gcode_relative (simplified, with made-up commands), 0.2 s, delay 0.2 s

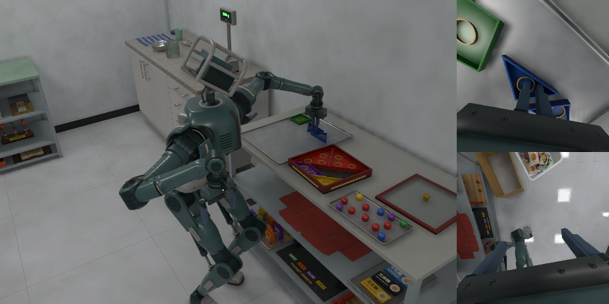R 298 -405 217, 0 -1 -100, -32 -95 1, 110. L 273 664 28, 0 0 -100, 99 -13 0, 12. Base. Camera 900 -1315 1118, -44 73 -52, 87 49 -5

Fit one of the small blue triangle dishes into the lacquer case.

T2 G91 G1 X-0.1 Y-0.1 Z-0.5
